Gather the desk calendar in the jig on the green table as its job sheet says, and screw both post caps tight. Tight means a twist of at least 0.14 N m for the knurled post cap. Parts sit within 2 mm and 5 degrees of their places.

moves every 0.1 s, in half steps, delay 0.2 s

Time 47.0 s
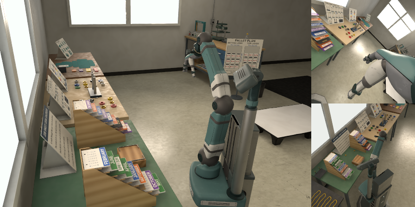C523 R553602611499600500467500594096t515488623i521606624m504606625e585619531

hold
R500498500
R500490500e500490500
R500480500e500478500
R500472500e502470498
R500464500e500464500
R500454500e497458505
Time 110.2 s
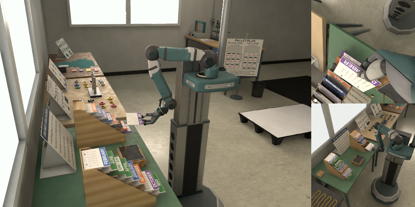C523 R481694640400505495504599511000t515540624i520554625m505555624e499581639

B564499495
B561499496
B556500498
B548500499
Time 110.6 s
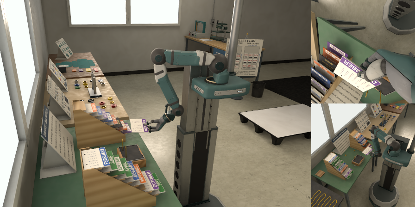C523 R489694618400505497505599511000t515540624i520554625m505555624e508581615

B539500497
B528500498
B515500499
hold
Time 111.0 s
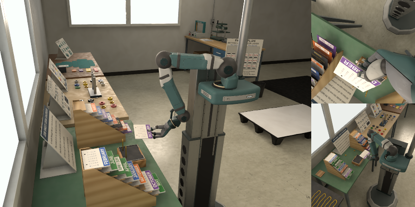C523 R497694597400505498505599511000t515540624i520554625m505555624e515581595

hold
hold
hold
hold
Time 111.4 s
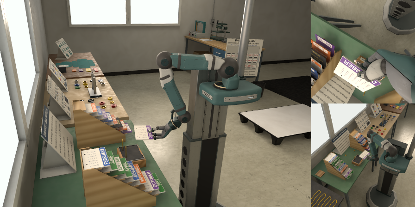C523 R498694596400505498505599510000t515540624i520554625m505555624e516581592

hold
hold
R485494483500494494500
R470488463501488487500
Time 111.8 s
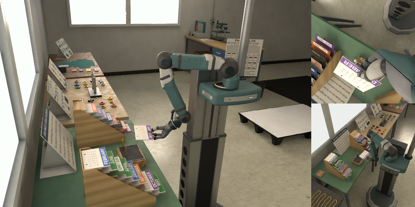C523 R498694596400505498505599511000t515540624i520554625m505555624e516581592

R458484450503484484500
R452484445502482479500
R451490451501486481500
R452496460502490486500
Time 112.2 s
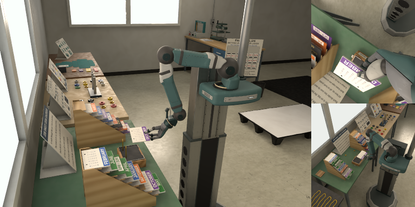C523 R491692587402515489513598513000t515540624i520554625m505555624e517573586

R458502471501492487500
R466504483501496492500
R482504492
hold
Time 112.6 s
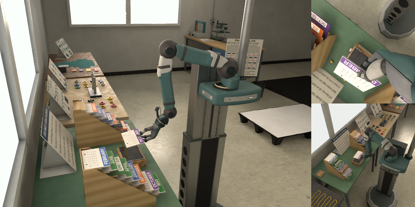C523 R481692579405525482523596515000t515540624i520554625m505555624e519564580

hold
hold
hold
R500504500501500498500
R503510499
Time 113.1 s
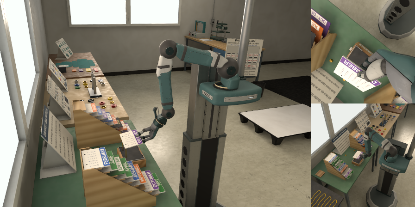C523 R480693579405526482523596515000t515540624i520554625m505555624e520563580

R503514499
R500514500
R500512500
R500514500
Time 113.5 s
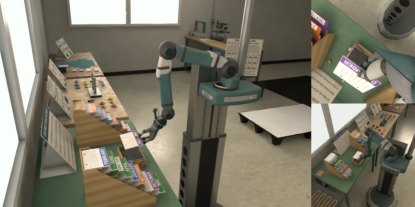C523 R480695579405527482524596515000t515540624i520554625m505555624e519565580

R500514500
R500512500
R500508500
Rm499495498
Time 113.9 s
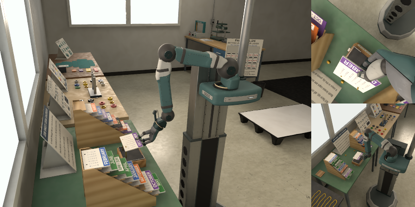C523 R480698579405527482524596515000t515540624i520554625m505555624e518568580

hold
hold
R500502500501500498500t502509497i500494498m500498499
R500506500502500496500t500501500i500499500m501500500
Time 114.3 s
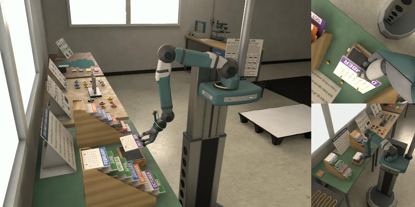C523 R480699579405527482524596515000t515540624i520554625m504555624e518569580

R500510500500500496500t500498500i500502500m501502500
R500514500501500492500t500496500i500504500m500505500
R500518500501500487500t500494499i500506499m500506500
R499522502501500483500t500494500i500505500
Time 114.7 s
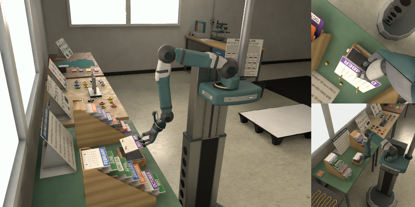C523 R480701579406530482527595516003t515538624i520556625m504556625e518570580

R499524502501500481500t500496500i501503500m500502501
R497524501501500481500
R498524499501500481500
R500524500501500481500
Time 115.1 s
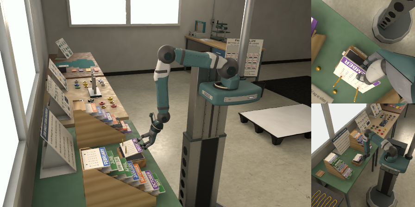C523 R480705579410540482537591517014t515532624i520562625m504562625e518570580

R507520503503500484500
R518514508501502487500
R528508510
R538500514500504496500
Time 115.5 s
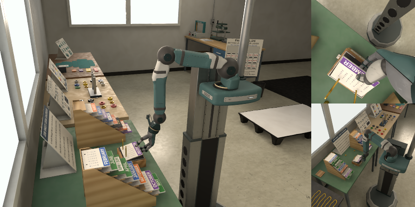C523 R481711579416552483550585518015t515532624i521562625m504562625e518572580

R551476517499506497500
R560450521497508501500
R556436522499508502500
R545434517499506502500
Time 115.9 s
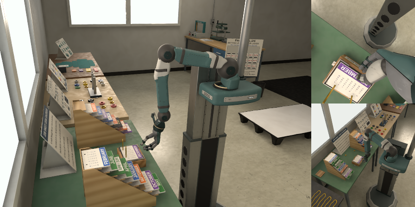C523 R490708583417555486553584515015t515532624i521562625m504562625e518569581

R528450510
R516472504
R506488502499500502500
hold
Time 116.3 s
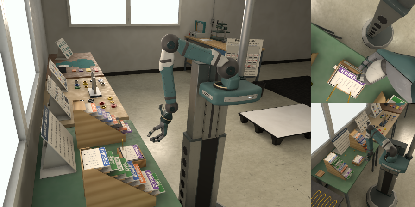C523 R499696586416553489552584513015t515532624i521562625m504562625e522557584

hold
R500500500500500500500
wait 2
B497500500
B489500500
B478500500
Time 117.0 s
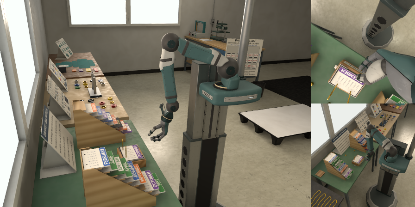C523 R499696586416553489552585513015t515532624i521562625m504562625e522555584

B466500500
B455500500
B447500500
B441500501
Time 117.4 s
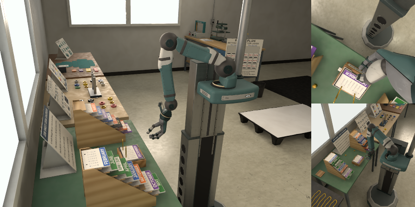C523 R497696594416553489552585513015t515532624i521562625m504562625e519555593

B437500501
B435500500
B435500500
B439500500
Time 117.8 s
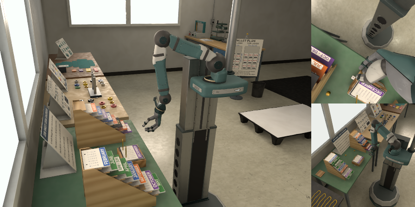C523 R488696618416553489552585513015t515532624i521562625m504562625e511555616

B444500500
B451500500
B460500500
B471500500
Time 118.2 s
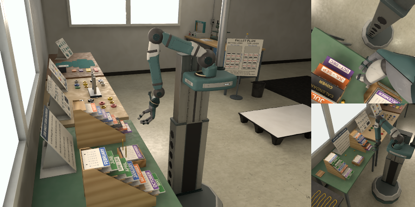C523 R481696641416553489552585513015t515532624i521562625m504562625e502555642

B483500500
hold
hold
hold
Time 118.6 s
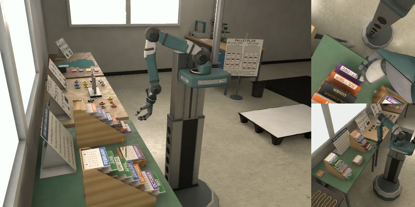C523 R475696657416553489552585513015t515532624i521562625m504562625e498555654

R499500502
hold
hold
hold
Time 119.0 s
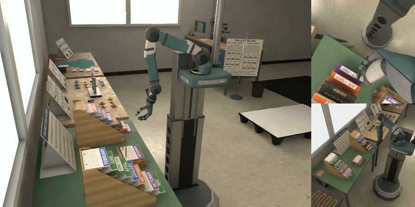C523 R475696656416553489552585513015t515532624i521562625m504562625e498555654

R471488492501498498500
R441476486499496497500
R421466477500496496500
R410462473500496496500
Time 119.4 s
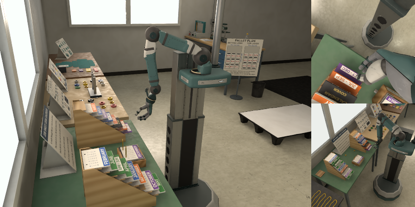C523 R473695656416553488552584513015t515532624i521562625m504562625e499554654

R405460473500494496500
R404460475502494496500
R407466474501496494500
R411474473501496492500
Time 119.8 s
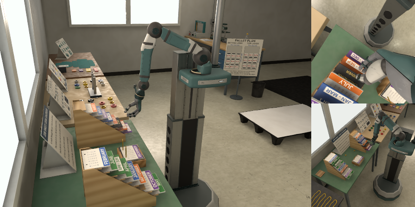C523 R454687650418556486554583515015t515532624i521562625m504562625e502548651

R420486475502496490500
R430496477501496487500
R451502483500498489500
R470502489501500494500
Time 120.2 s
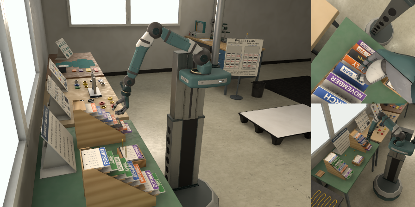C523 R435681645423561483559579518015t515532624i521562625m504562625e501549649

R487502495
hold
hold
hold
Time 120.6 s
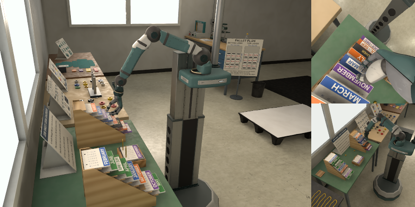C523 R427682642427566483563575518015t515532624i521562625m504562625e499554648

hold
R488504497500498500500
R478510495
R475510492
R477504492
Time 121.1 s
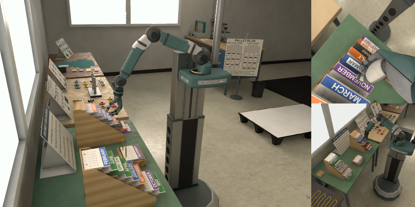C523 R427682642426565483563576519015t515532624i521562625m504562625e499555648

R479502493500498500500
R481500494
R489500495
hold
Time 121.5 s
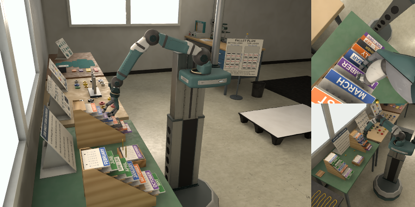C523 R421684640427566482563575519015t515532624i521562625m504562625e497559647

R500498500
hold
Rt500504500i500496500m500495500
hold
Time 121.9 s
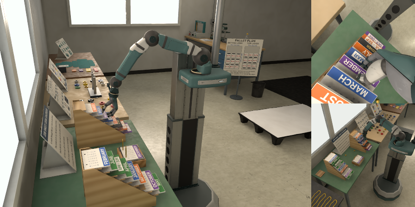C523 R420684640427566482563575520015t515532624i521562625m504562625e497560647

Ri500495500m500494500
Rt500503501i500495500m500494500
Rt500499500i499500500m500494499
Rt500504499i500497499m500499499
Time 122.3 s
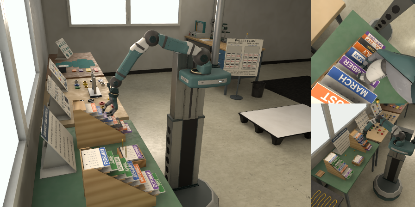C523 R420684640427566482563575520008t515535624i521559625m504557626e497560647

Rt501513495i499493497m500498497
Rt502520492i499488495m500495496
R502500501499500502500t502520492i499488495m501494497
R508500501498500510500m501493497
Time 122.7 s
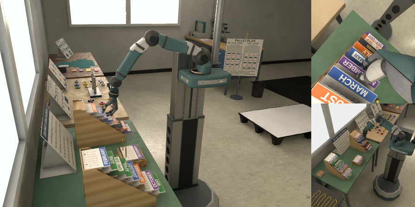C523 R420684640427566482563575520005t515535624i521556625m504555625e497560647

R514502504497502518500
R517500505496502524500
R518500508496500529500
R522500509496500529500
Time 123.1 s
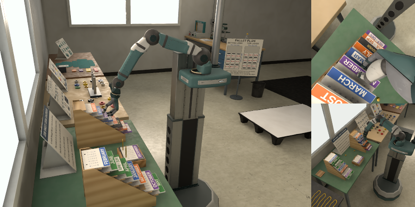C523 R421684640422559482557580518002t515538623i520555624m505554625e498558647

R525502508496502529500
R527502509496502529500
R528502510496502529500
R536502513497502527500
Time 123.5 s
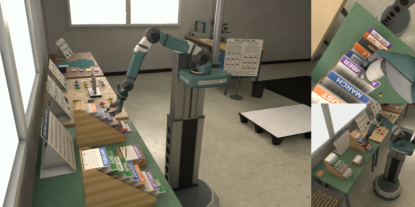C523 R425683642411541481538591516000t515539623i520554624m505554625e498556648

R546502515498502525500
R559500521498502521500
R570500525498504519500
R582506528498504519500
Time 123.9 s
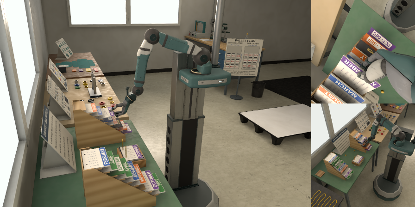C523 R431683644405523481521597513000t515539623i520554624m505553624e498558649

R591512532499506517500
R593524533499506513500
R591536532499506508500
R589542531500508504500
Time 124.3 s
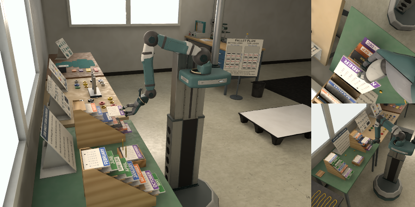C523 R450683650402508484507599512000t515539623i520553624m505553624e496562651

R584544531499508502500
R570538525500506500500
R551528517500504500500
R527514509
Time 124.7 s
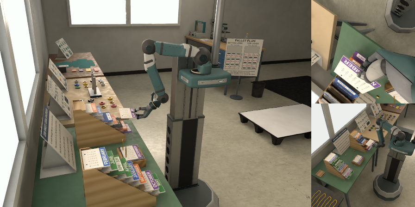C523 R469692657401505490504599511000t515539623i520553624m505553624e492577655

R507504503500502500500
hold
hold
B503500500
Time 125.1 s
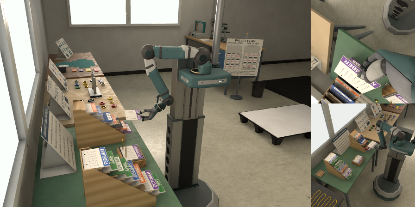C523 R476695660400505492504599511000t515539623i520553624m505553624e492583657

B511500500
B523500500
B534500500
B544500501
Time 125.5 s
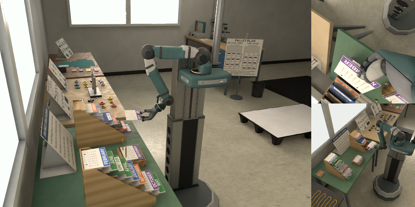C523 R476695659400505492504599511000t515539623i520553624m505553624e492583655

B553500501
B559500500
B563500500
B564500501
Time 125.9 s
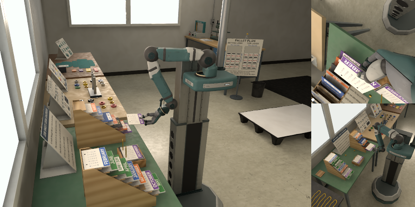C523 R481695644400505492504599511000t515539623i520553624m505553624e498583638

B564500501
B560500500
B554500500
B546500500
